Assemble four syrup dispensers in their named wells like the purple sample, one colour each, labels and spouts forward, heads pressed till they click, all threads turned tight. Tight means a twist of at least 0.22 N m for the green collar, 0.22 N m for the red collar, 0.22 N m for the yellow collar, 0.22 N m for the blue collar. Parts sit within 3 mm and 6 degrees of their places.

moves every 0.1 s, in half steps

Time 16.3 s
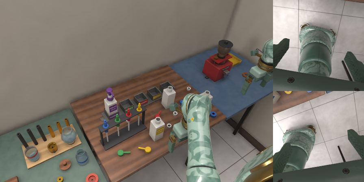C545 R636667422501600500590499543110e684586374 L548678356500600499590501543110e541623284

hold
Le480498503
Le449496508
L500498500e427490514
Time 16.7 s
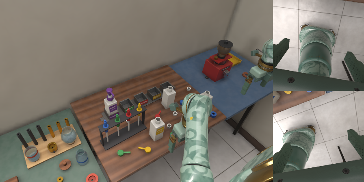C545 R636667422501600500590500543110e684587374 L548678356499600499590501543110e536623285

Le422484519
Le422476525
L502500500e425470529
Le430466534
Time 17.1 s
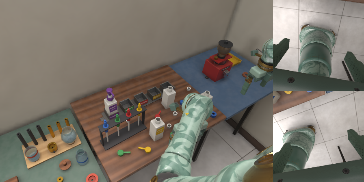C545 R636667422501600500590499543110e684586374 L549678356499600500590501543110e520618290

R500498498 Le435462536
L500498498e442456539
Le448450541
Le455448544
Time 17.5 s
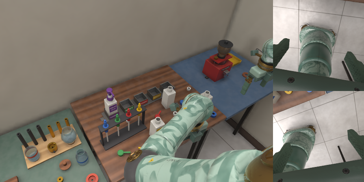C545 R635667422501600500590499543110e684586374 L548678356499600500590501543110e508609298

L501500498e462446546
Le469444549
R500496500 L498494499e474444544
R493482498 L485476496e468452522
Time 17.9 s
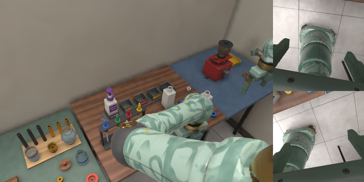C545 R635667422501600500590499543110e684586374 L548677355499600500590501543110e500597308

R486466495500500502500 L469454491500502498500
R479446491 L449428484
R472430488 L436406481
R469422489 L429398478
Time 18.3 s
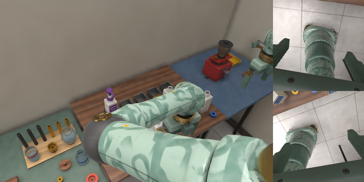C545 R630654420500600500590500543110e686582376 L536660352500600500590500543110e488587305

R471422491 L429396478
R471424491 L429394480
R470426489 L429396480
R470424489 L429396478
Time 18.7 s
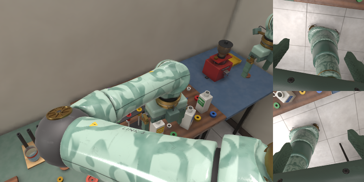C545 R624637418500600500590500543110e685576379 L521637347500600500590500543110e474572296

R470422489 L429396478
R470424489 L427394481
R469424491 L427394481
R469424491 L429396480
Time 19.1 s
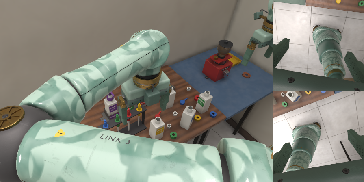C545 R617620416500600500590500543110e683570383 L506614343500600500590500543110e466557284

R470424489 L429396478
R470424489 L427394479
R470424489 L427394479
R471424491 L427396481
